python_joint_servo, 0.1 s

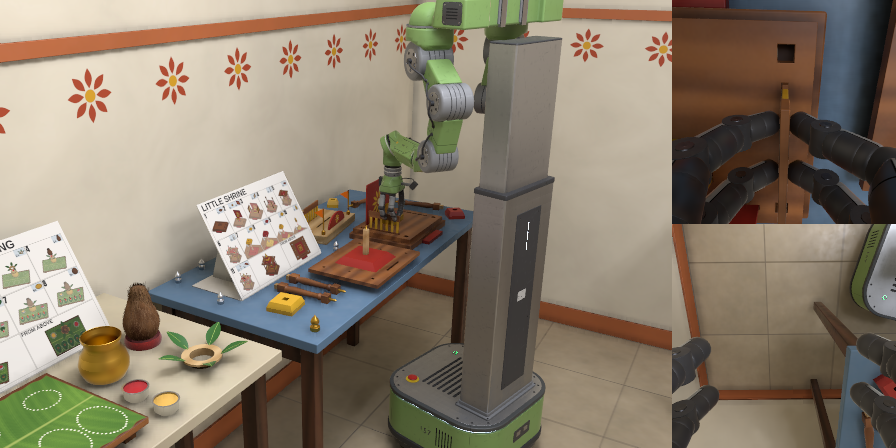R joints 75 -29 87 53 123 144 -56, 180 -563 266, 0 0 -100, -26 97 0, 93, tips 18 -55 147, 18 55 147, -18 54 147, -18 -54 147. L joints -25 -54 61 84 35 -108 -17, 285 100 101, 1 -1 -100, -25 97 -2, 4, tips 19 10 146, 18 -10 146, -18 -10 147, -18 10 146. Torso joints 784. Base. Camera -1184 1826 895, 67 -66 -34, -70 -71 0
right.servo_j([1.304, -0.502, 1.513, 0.919, 2.153, 2.506, -0.984])
right.gripper.move(0.093)
right.move_thumb(0.018, -0.055, 0.147)
right.move_index(0.018, 0.055, 0.147)
right.move_middle(-0.018, 0.054, 0.147)
right.move_ring(-0.018, -0.054, 0.147)
left.servo_j([-0.431, -0.950, 1.057, 1.461, 0.612, -1.885, -0.289])
left.gripper.move(0.004)
left.move_thumb(0.019, 0.010, 0.146)
left.move_index(0.018, -0.010, 0.146)
left.move_middle(-0.018, -0.010, 0.147)
left.move_ring(-0.018, 0.010, 0.146)
torso.move(0.784)
base.move(0.000, 0.000, 0.000)

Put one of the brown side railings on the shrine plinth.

right.gripper.move(0.094)
right.move_middle(-0.018, 0.055, 0.147)
right.move_ring(-0.018, -0.055, 0.147)
left.servo_j([-0.429, -0.956, 1.069, 1.465, 0.619, -1.899, -0.284])
left.gripper.move(0.008)
left.move_thumb(0.019, 0.014, 0.146)
left.move_index(0.018, -0.014, 0.146)
left.move_middle(-0.018, -0.014, 0.147)
left.move_ring(-0.018, 0.013, 0.146)
